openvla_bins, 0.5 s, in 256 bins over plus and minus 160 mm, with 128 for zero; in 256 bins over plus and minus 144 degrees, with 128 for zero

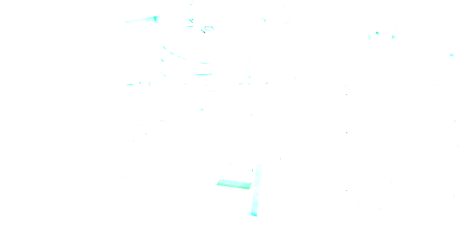R 316 -183 1102, 0 93 36, 79 -22 58, 128. L 32 -8 786, -1 93 36, -69 25 -67, 20. Base. Camera 403, 1 -93 -36

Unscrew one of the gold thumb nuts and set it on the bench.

128 128 128 128 128 128 255 128 128 128 128 75 108 24 128 128 128
